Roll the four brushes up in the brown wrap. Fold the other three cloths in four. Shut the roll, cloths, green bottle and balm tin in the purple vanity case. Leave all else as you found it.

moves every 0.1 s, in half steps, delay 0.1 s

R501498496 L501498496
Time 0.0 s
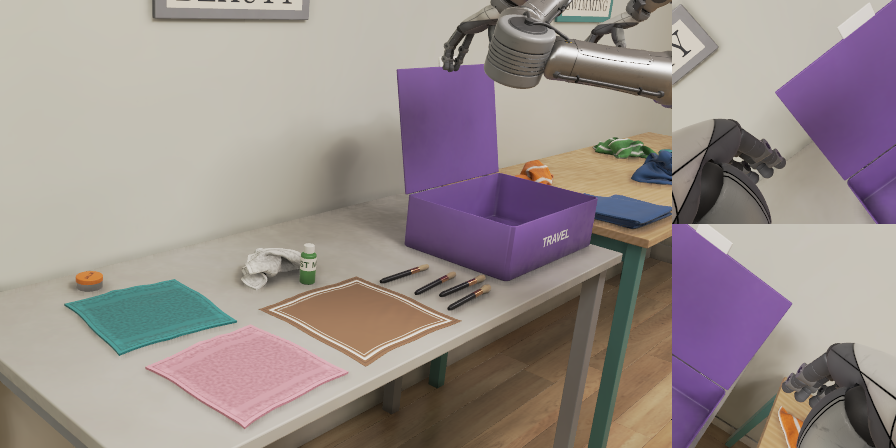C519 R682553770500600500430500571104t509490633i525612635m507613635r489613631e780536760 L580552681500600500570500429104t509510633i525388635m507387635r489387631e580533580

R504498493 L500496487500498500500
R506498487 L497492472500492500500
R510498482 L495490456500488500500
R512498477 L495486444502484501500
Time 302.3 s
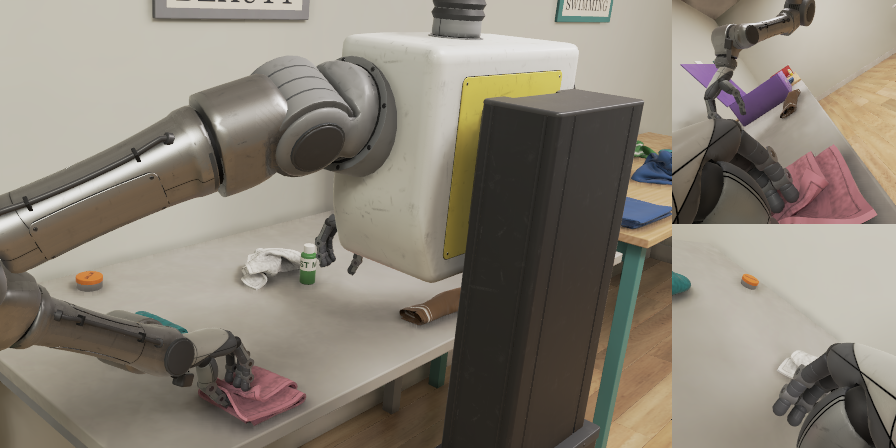C519 R509647613491599494414495552045t514521634i525581635m506581635r489581632e624602601 L467666515527592527444538426023t515469634i525430635m507429635r489429631e408579419

L484498478497500503500i500497500m500497500r500497500
L483498475r500497500
L481498473497500501500
L481498473t500501500i500499500m500499500r500499500
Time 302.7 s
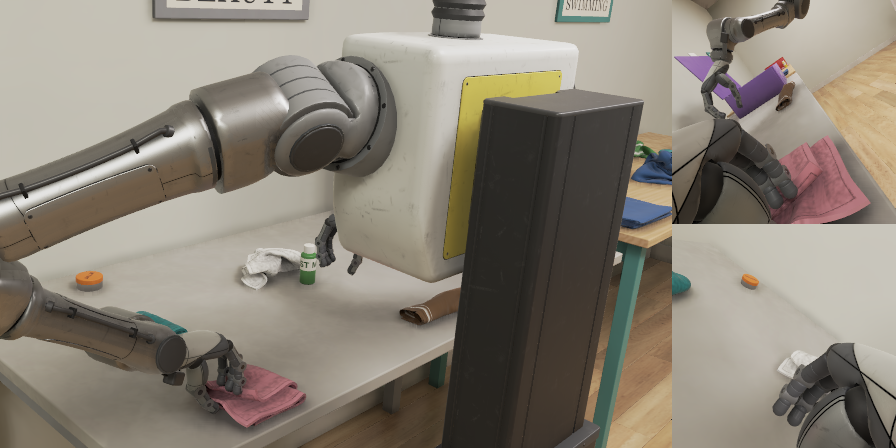C519 R509647613491599494414495552045t514521634i525581635m506581635r489581632e624602601 L464666510525594525444535425029t515472634i525426635m507426635r489426631e407573418

L485498476497500501500t500501500r500499500
L490496484497500503500t500501500
L496494492495500503500t500502500i500499500m500499500r500499500
L497484503492498506500
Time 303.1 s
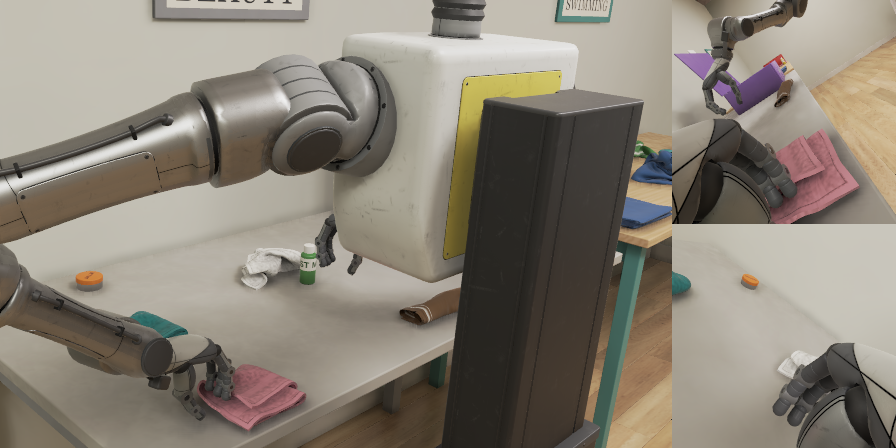C519 R509647613491599494414495552045t514521634i525581635m506581635r489581632e624602601 L460665506524594523444533424031t515473634i525426635m507425635r489425631e406569417

L495474515487498508500i500498500m499499500r500499500
L493460527482496511500i500499500
L490450537479496514500t500501500i500499500m500499500r500499500
L489444541477494513500
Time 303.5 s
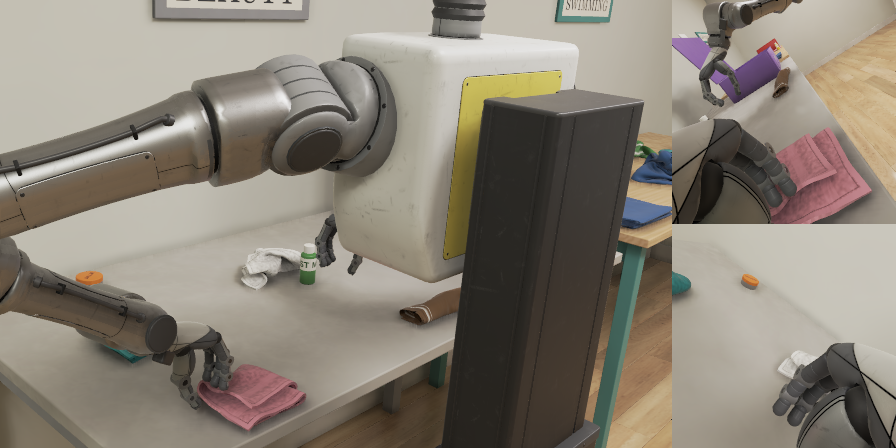C519 R509647613491599494414495552045t514521634i525581635m506581635r489581632e624602601 L459659509517598513444520420034t514474634i525424635m506424635r489424631e405567418

L489444541477494513500t500501500i500499500m500499500r500499500
L491454535481496513500m500499500
L493464527486496510500
L498478514
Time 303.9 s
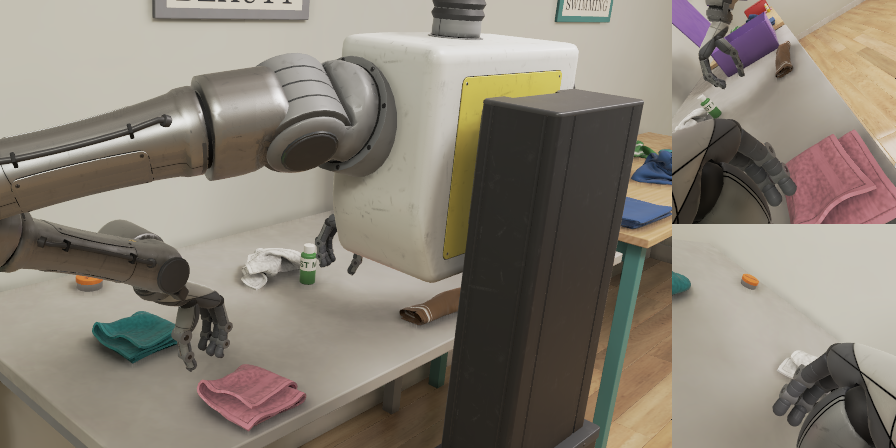C519 R509648613491599494414495552045t514521634i525581635m506581635r489581632e624602601 L456649517508600498445502416036t514475634i525423635m506423635r488423631e401564427

L501490503497500501500
hold
hold
B500499500
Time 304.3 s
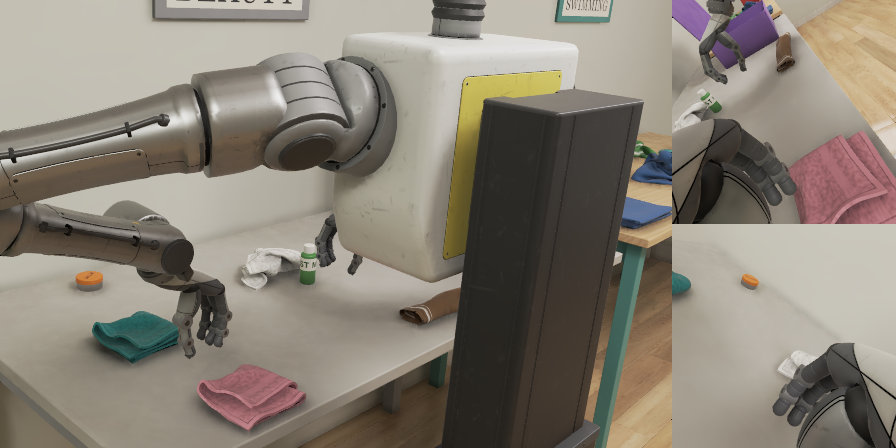C519 R509647613491599494414495552045t514521634i525581635m506581635r489581632e624602601 L455647518506600496446500416036t514475634i525423635m507423635r488422631e400564428

B500491500
B500477500
B500462501
B500450501
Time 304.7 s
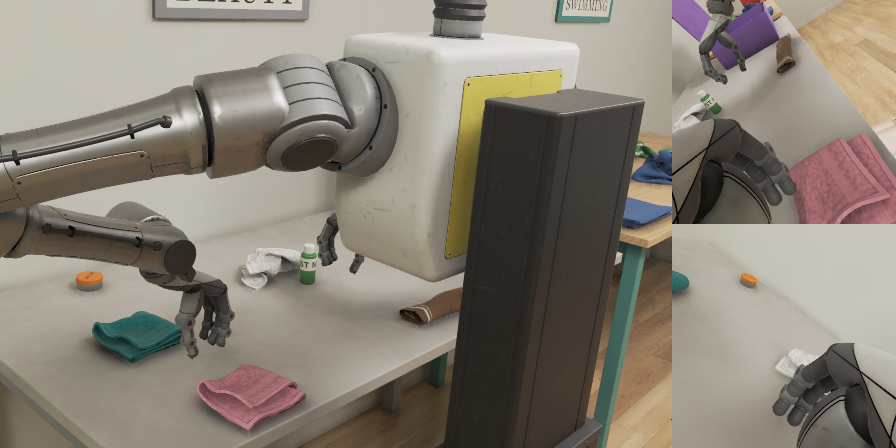C519 R512647616491599494414495551045t514521634i525581635m506581635r489581632e631602607 L459648521507600496446501416036t514475634i525423635m507423635r488423631e406564434

B500443500
B500443500
B500450501
B500462501
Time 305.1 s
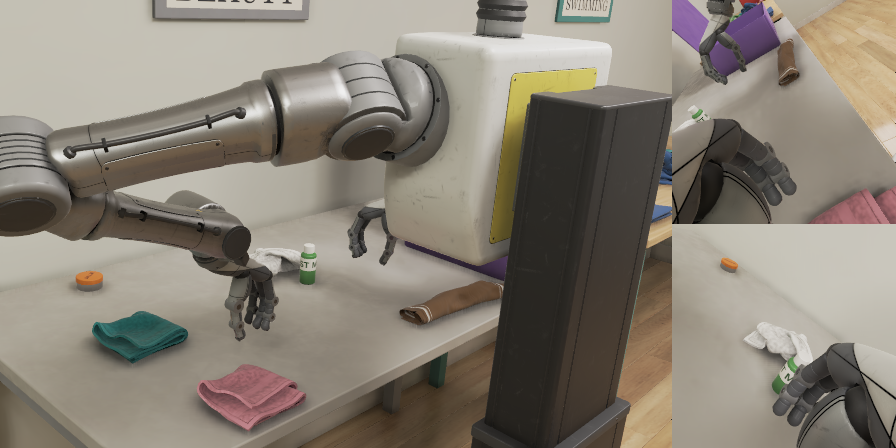C519 R531648635490599494414495551045t514521634i525581635m506581635r489581632e647602623 L477647539506600495446499416036t514475634i525423635m507423635r488422631e423564450

B500477500
hold
hold
hold
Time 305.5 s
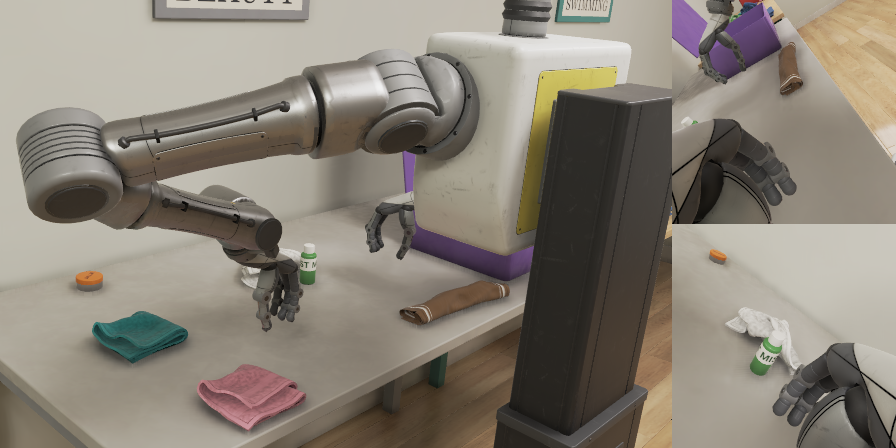C519 R536648640490599494414495551045t514521634i525581635m506581635r489581632e650602627 L482647545506600495446500416036t514475634i525423635m507423635r488422631e427563454

hold
hold
hold
hold
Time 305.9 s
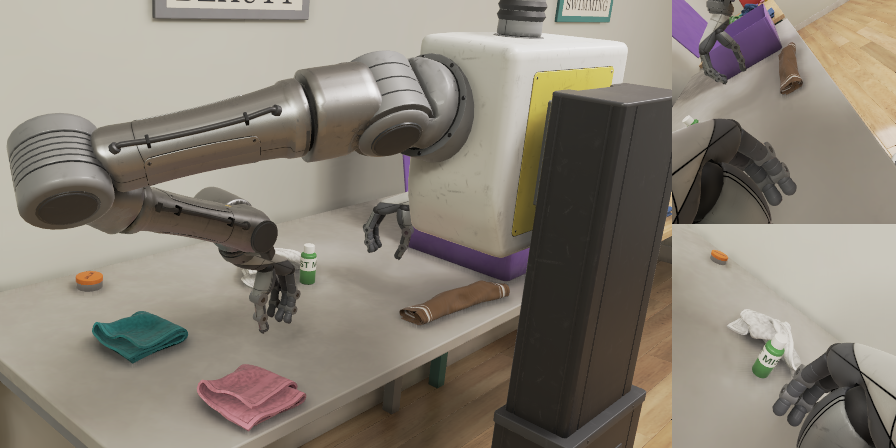C519 R535647639491599494414495551045t514521634i525581635m506581635r489581632e651602627 L482647544507600496446500416036t514475634i525423635m507423635r488422631e427564454

hold
hold
R497494501 L498496512500494500500
R496492505501502498500 L496494526500486500500
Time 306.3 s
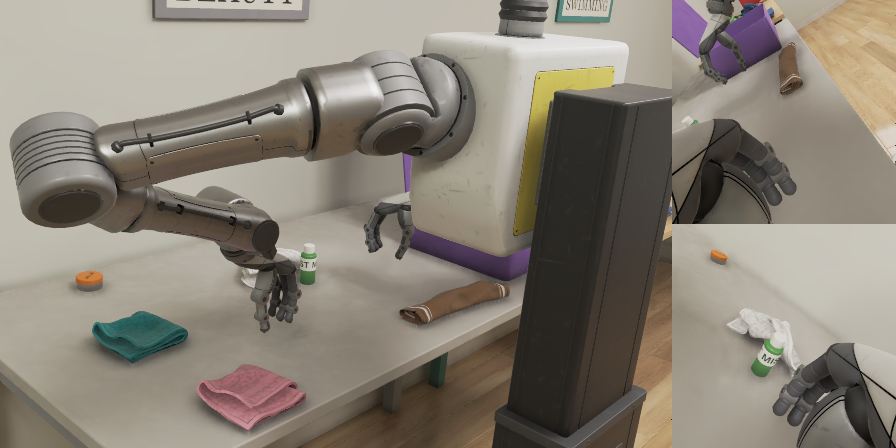C519 R535647639491599494414495551045t514521634i525581635m506581635r489581632e651602628 L482647544507600496446500416036t514475634i525423635m507423635r488422631e427564455

R492488510499504497500 L491492539500482500500
R488486511499504497500 L491490548500478500500
R486484512501506498500 L488488555499474502500
R485484514501506496500 L487488559499472502500
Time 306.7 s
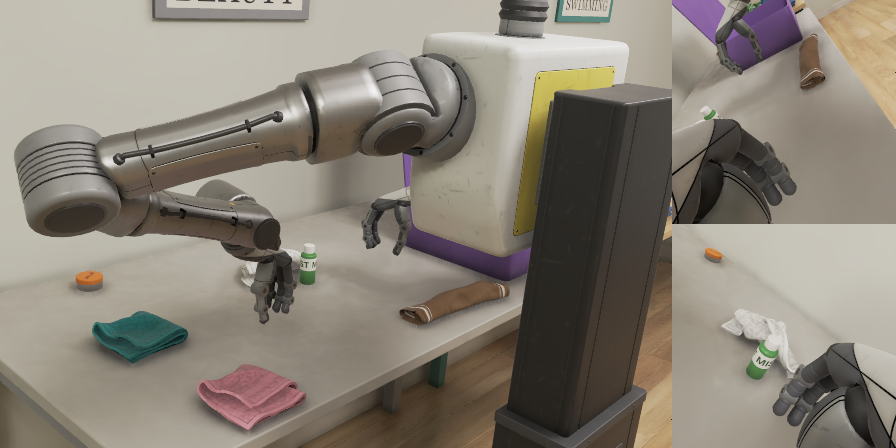C519 R533645642492599493416497554045t514521634i525581635m506581635r489581632e647602630 L480646554507600496459499409036t514475634i525423635m507423635r488422631e427570459

R482484515499506496500 L486486563500470500500
R481484519499506497500 L486486569500466500500
R481484519499506497500 L485488571501466503500
R481486519499506496500 L485490571501466503500
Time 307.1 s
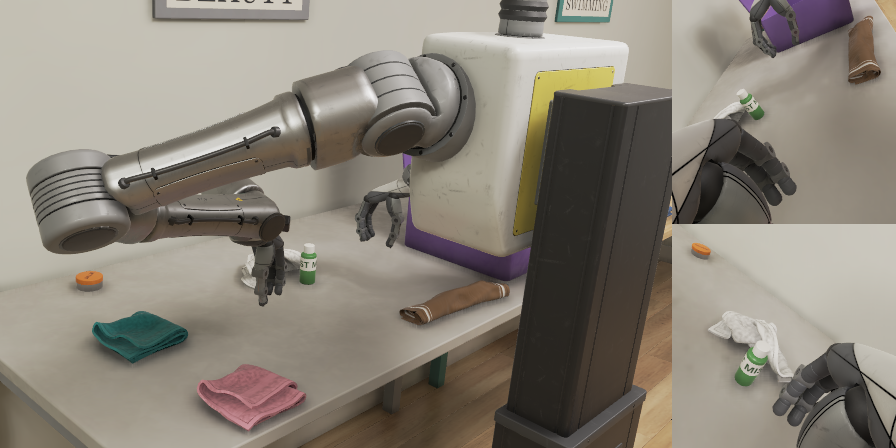C519 R530642646494600493418499557045t514521634i525581635m506581635r489581632e641602634 L477643568508600497481498402036t514475634i525423635m507423635r488422631e428580468

R479488520499506496500 L485490571499466502500
R479490520499506497500 L486490569499466502500
R479492520499506497500 L487490567499468502500
R479494518499506497500 L487494565499470502500e510524566
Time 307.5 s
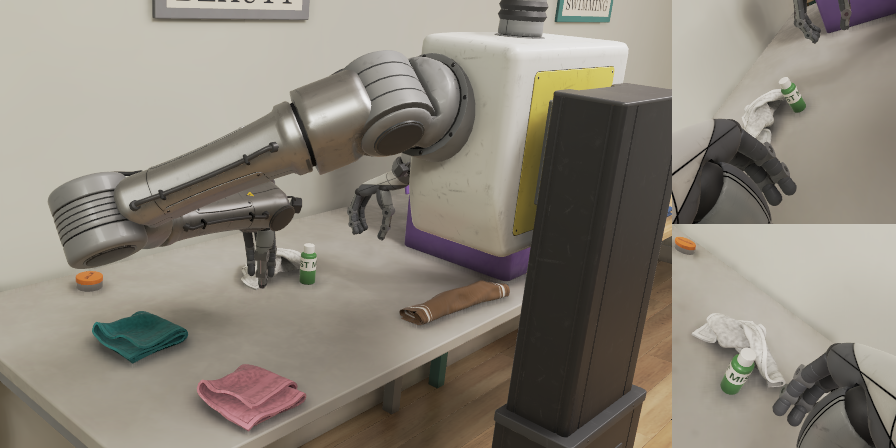C519 R525640650497600492421502561045t514521634i525581635m506581635r489581632e634602638 L474641583509600498506497400036t514475634i525423635m507423635r488422631e430588481

R477496520499506497500 L487494565497470501500
R472498522499506497500t500501500 L487496567498470499500
R469498526499506497500m500499500 L487496572498468499500
R465498524499506497500i500499500r500499500 L487494573498466499500t500501500r500499500
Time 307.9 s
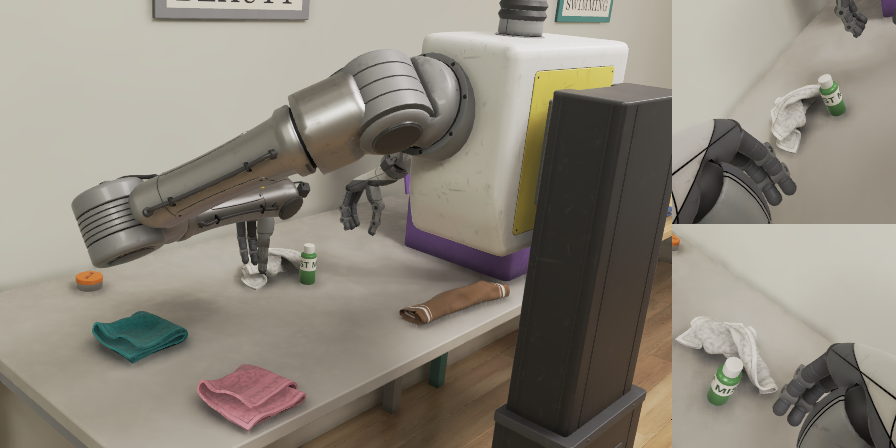C519 R520640655499600491424505564044t514521634i525581635m506581635r489581632e627602640 L471641597510599497528495404036t514475634i525423635m507423635r488422631e434592496

R463496524499506497500t500504500i500498500 L487494573497466501500
R463496524499506497500t500501500i500499500m500499500 L487496573497466501500
R465496524499506497500t500503500i500499500 L488496570498468499500
R465498522498506499500t500499500i500499500m500499500r500499500 L487496565498470499500t500501500i500499500m500499500e526500574
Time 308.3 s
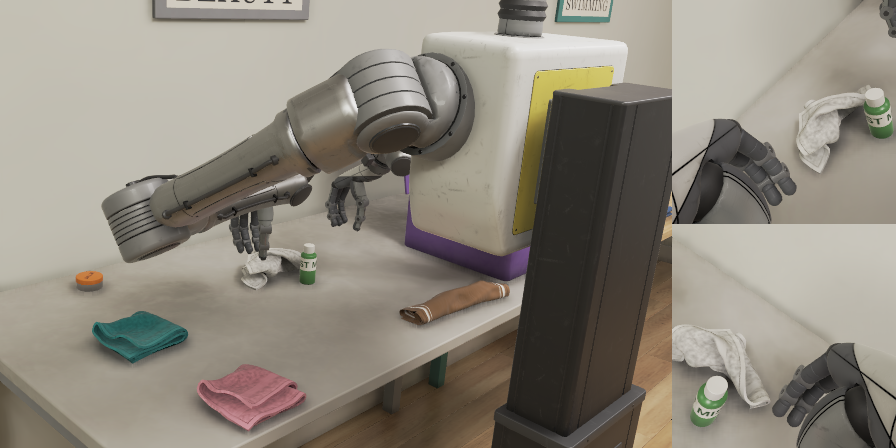C519 R512640661500599489427508568040t514523634i525580635m506580635r489580632e617602643 L468640614511599497551492414037t514476634i525423635m507423635r488422631e440595513

R468498521498506499500t500503500i500498500 L490496558500472500500e525496567
R471496518t500499500i500499500m500499500r500499500 L492496552500476500500
R477496513501504498500m500499500 L491496539500482500500
R482496509t500499500 L495496530500486500500
